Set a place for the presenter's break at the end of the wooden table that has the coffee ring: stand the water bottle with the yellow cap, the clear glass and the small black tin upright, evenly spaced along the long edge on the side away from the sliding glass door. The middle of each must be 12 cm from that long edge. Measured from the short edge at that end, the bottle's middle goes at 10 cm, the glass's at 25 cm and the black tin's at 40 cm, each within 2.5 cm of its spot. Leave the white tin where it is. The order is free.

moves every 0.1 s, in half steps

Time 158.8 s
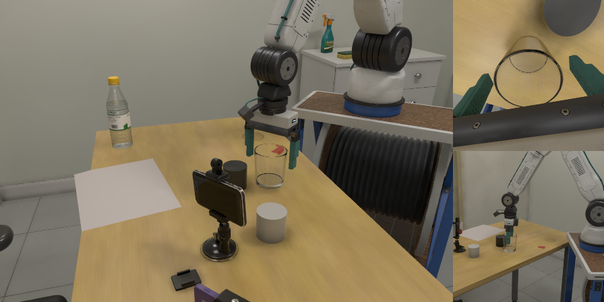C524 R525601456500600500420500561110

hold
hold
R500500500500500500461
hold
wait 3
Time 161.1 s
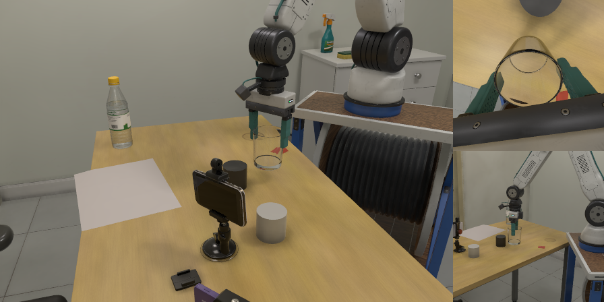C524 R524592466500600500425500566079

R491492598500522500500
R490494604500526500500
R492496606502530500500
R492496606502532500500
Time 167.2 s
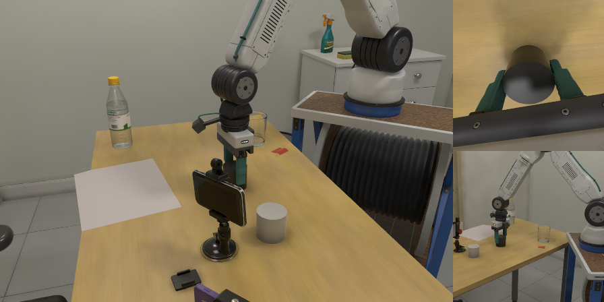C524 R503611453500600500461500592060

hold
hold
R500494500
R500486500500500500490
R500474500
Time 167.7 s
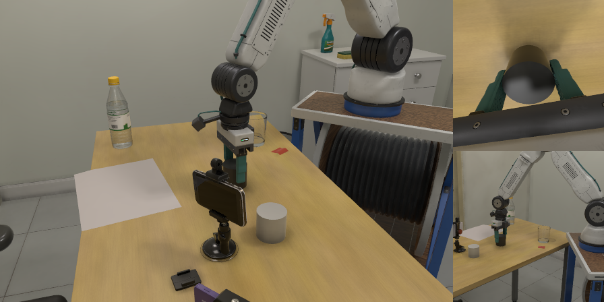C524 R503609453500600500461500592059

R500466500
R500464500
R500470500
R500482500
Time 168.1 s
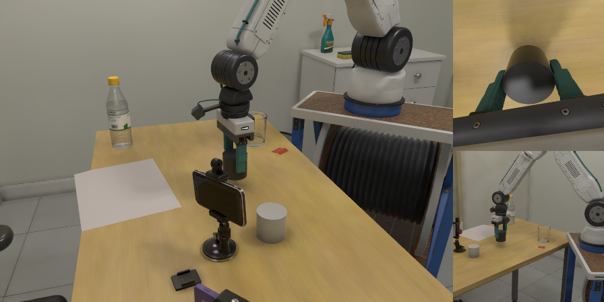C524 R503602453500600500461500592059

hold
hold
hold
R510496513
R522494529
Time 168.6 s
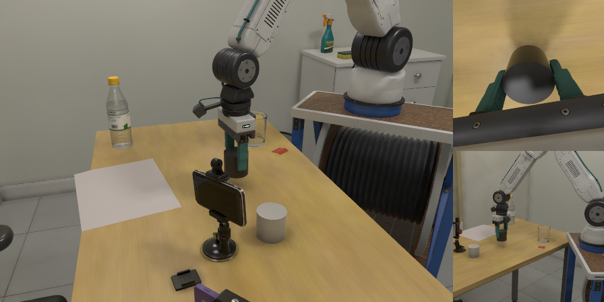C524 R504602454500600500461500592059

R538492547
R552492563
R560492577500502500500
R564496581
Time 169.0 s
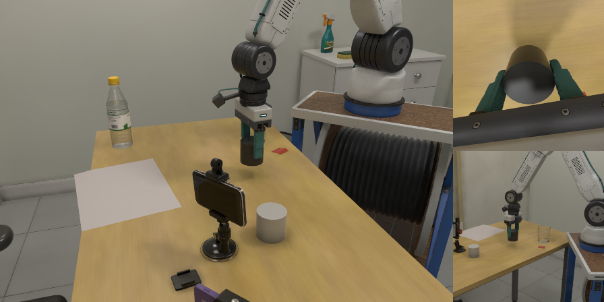C524 R516600469500600500462500592059

R562508579
R557522570
R540536550
R523542527
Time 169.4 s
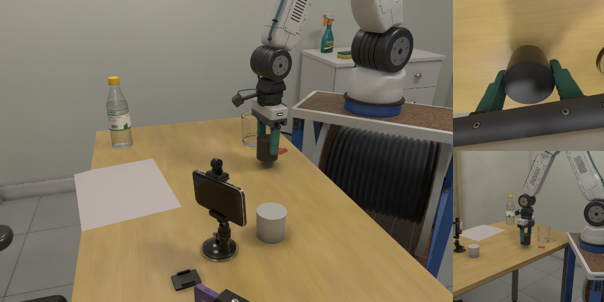C524 R527606482500600500462500592059

R509536511
R501522504
R500510500
hold
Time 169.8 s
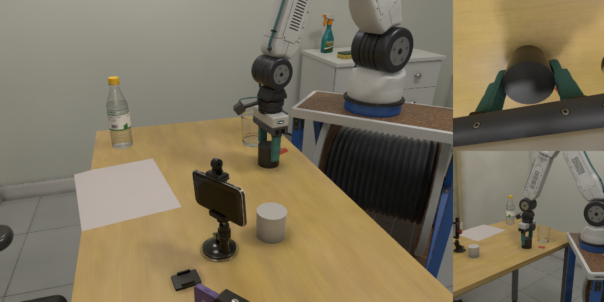C524 R527611483500600500462500592059

hold
R500502500500502500540
R500502500500500500540
R500502500500500500540
R500502500500500500540
R500500500500500500540
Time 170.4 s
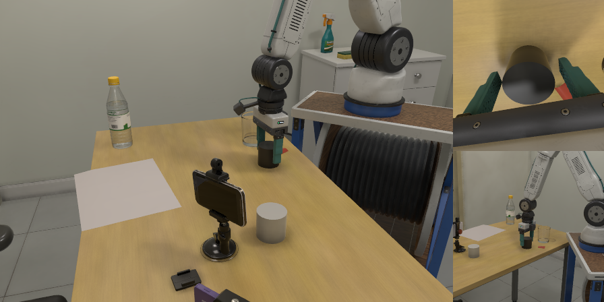C524 R527611483500600500462500593098

R500494500500500500512
R500482500
R498466500
R488440502
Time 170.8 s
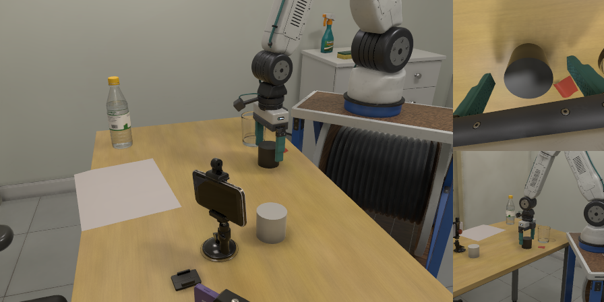C524 R527607483500600500462500593110

R475422509500502502500
R452422516500504502500
R428430523500506500500
R414440527500508500500
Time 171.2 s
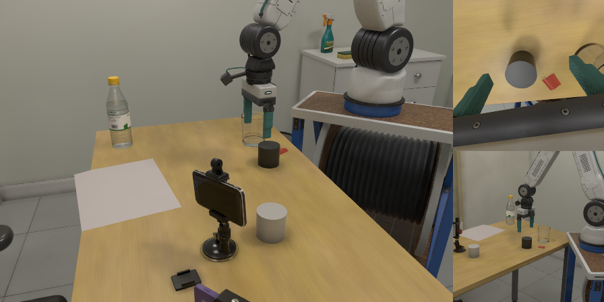C524 R517590487499600500465500594110

R409448528500508502500
R406452528500508502500
R405454530499508504500
R403458530499508504500
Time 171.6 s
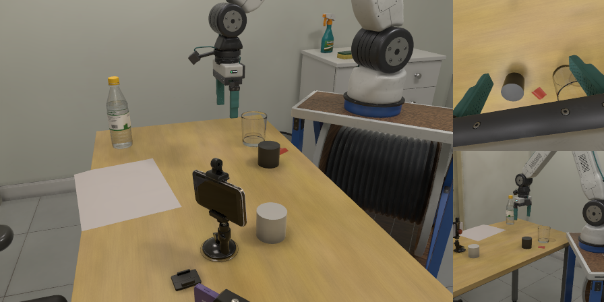C524 R496579493498600499471500596110

R403460530499508504500
R403462530500508502500
R403460530500510502500
R401462529499510504500
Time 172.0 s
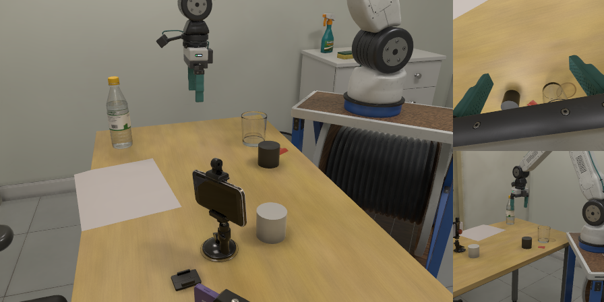C524 R475570499497600499477501597110

R401464531499510504500
R401466531501508504500
R401466531501508504500
R401466529499508504500
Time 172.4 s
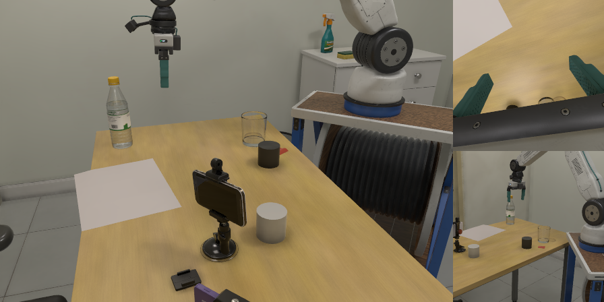C524 R452562506494600499484500599110

R401466531500508502500
R401470529500508502500
R401474529499506504500
R409480528500506502500
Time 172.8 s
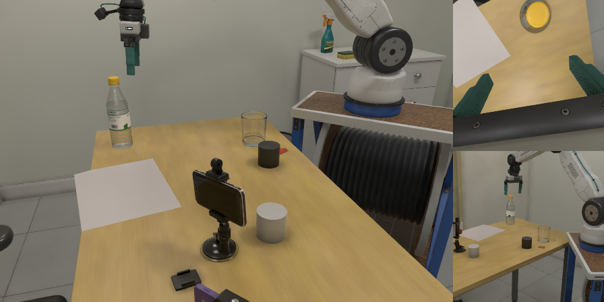C524 R430556513492600499489500599110

R422486526500504502500
R444500515500502502500
R467508508
R485506504
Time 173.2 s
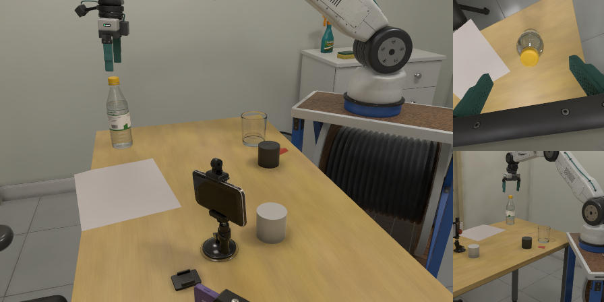C524 R418555516492600499491500600110

hold
hold
R500500500
R500502500
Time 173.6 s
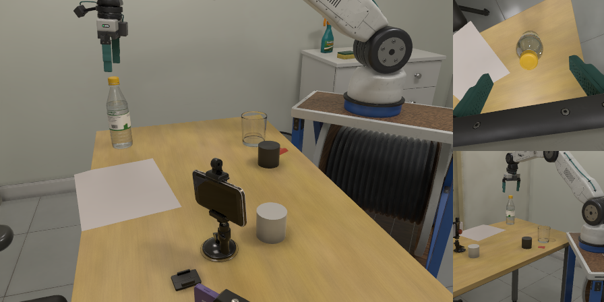C524 R417555517492600499491500600110

R500514500
R498530500
R498544500
R498550502
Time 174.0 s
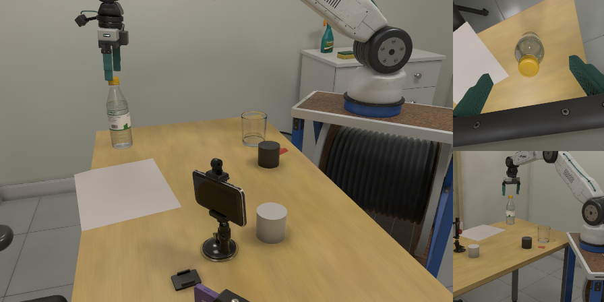C524 R417562517492600499491500600110

R498540502
R498526500
R500512500
hold
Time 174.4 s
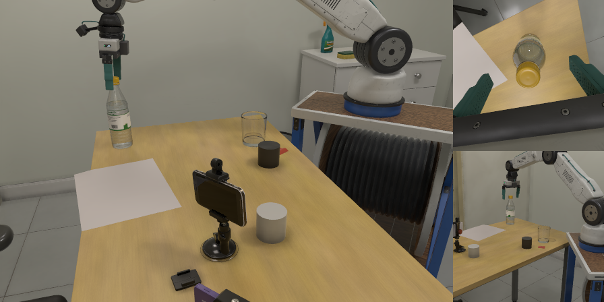C524 R416568517492600499491500600110

R500498500
hold
R500500500500500500460
R502500500500500500460
R502500500500502500460
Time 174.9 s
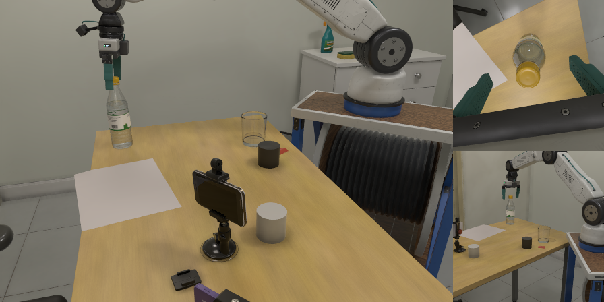C524 R416568517492600499491500600110

hold
hold
R500498500500498500460
R500500500500498500460
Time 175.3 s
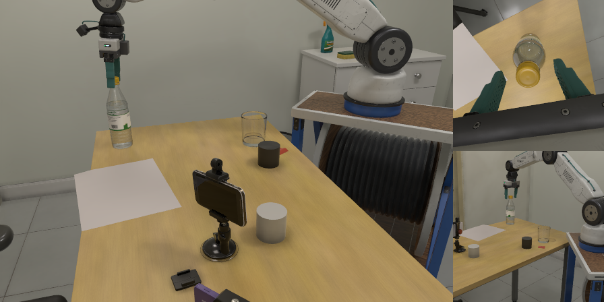C524 R416567517492600499492500600070

R500500500500500500460
R500500500500500500460
R500498500500500500480
hold
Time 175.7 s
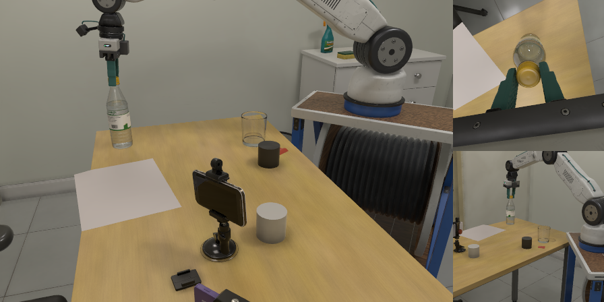C524 R416568517492600499492500600031

hold
hold
R500500500500500500490
R500498500
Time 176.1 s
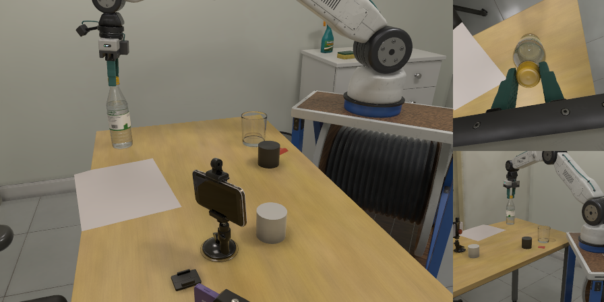C524 R416568517492600499492500600031

R500490500
R500480500
R500466500
R500460500
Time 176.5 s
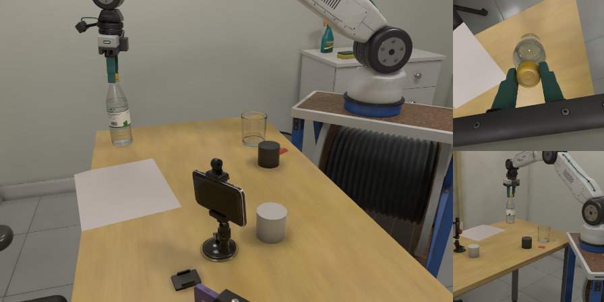C524 R416564517492600499492500600031

R500462500
R500472500
hold
hold
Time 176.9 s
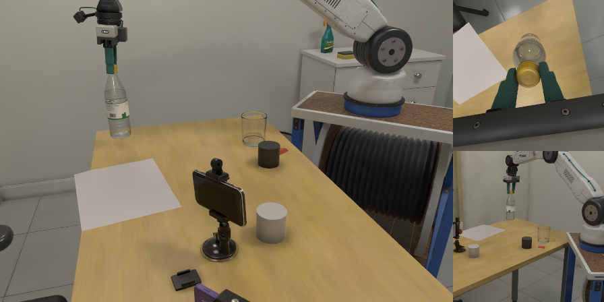C524 R416559517492600499492500600031

hold
R502496500
R508496503
R517496506
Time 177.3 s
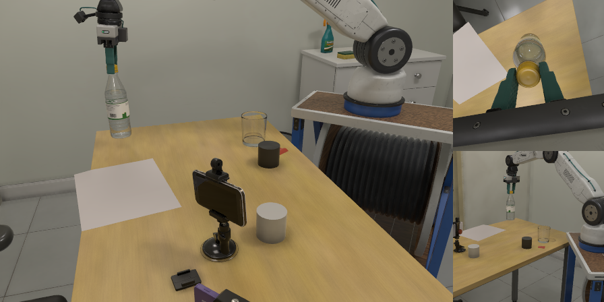C524 R417559517492600499492500600031

R532494514500502500500
R548492520
R567492527500502500500
R583492531500504500500
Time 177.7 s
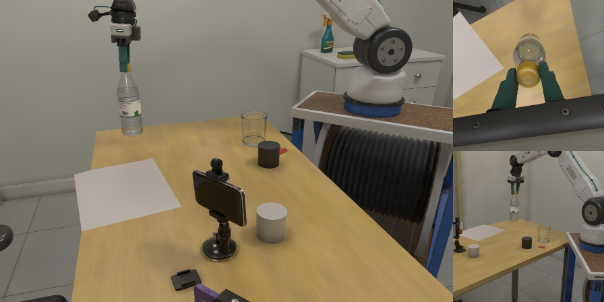C524 R427558521491600499493500600031

R590490538500504500500
R593492541500504498500
R596494539500506498500
R596494537500506500500
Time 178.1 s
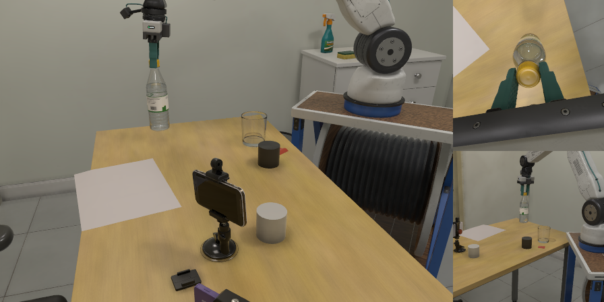C524 R447557530491600499497500600031

R594494539500506500500
R596494539500506498500
R595496541500506498500
R593496541502506500500
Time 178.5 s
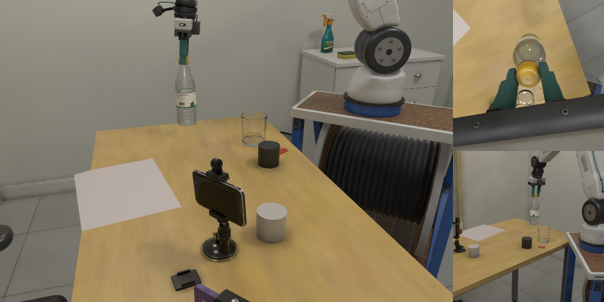C524 R468557539491600499501501600031

R594498539502506500500
R596498539500506498500
R594502539
R594506539500504500500
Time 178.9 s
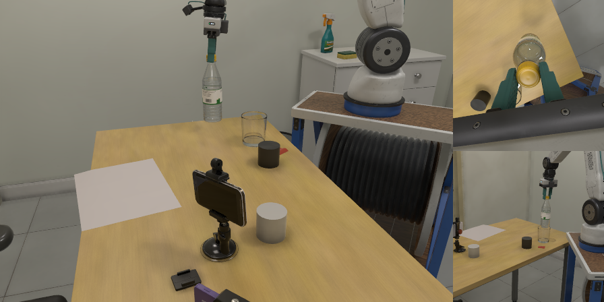C524 R486557546491600500505500600031

R588512536500504500500
R577518530500504498500
R557526524
R536530515
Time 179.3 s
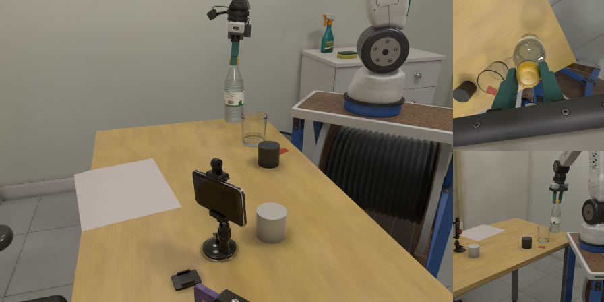C524 R506562554491600500508500600031

R517528508
R506520503
R500512500
hold
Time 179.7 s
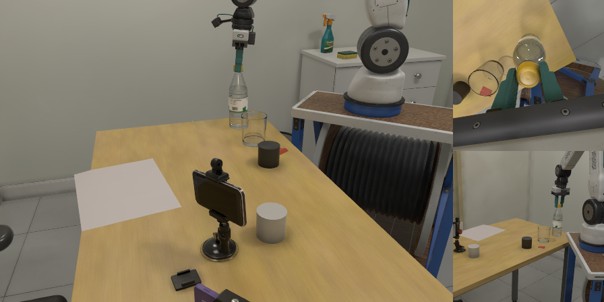C524 R508568555492600501508500600031

hold
hold
R500502500500500500540
R500504500500500500540
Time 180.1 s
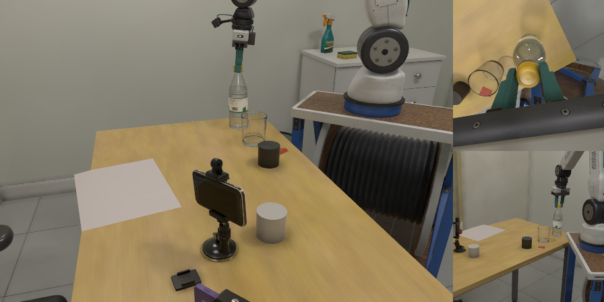C524 R508568555492600501508500600031

R500502500500500500540
R500502500500500500540
R500500500500500500540
R500494500500500500539
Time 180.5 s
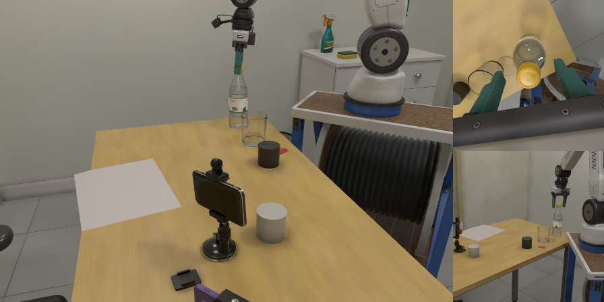C524 R508568555492600501508500600071

R500482500
R500466500
R500438500
R500414500
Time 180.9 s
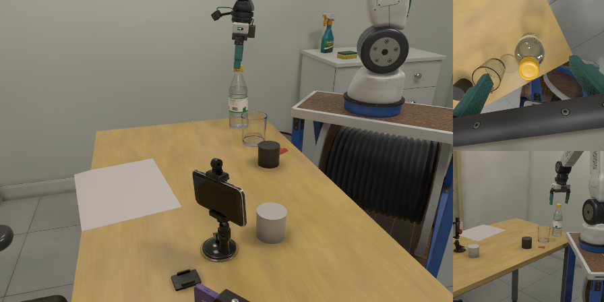C524 R508560555492600501508500600110

R502410500
R500420500
R500440500
R500462500
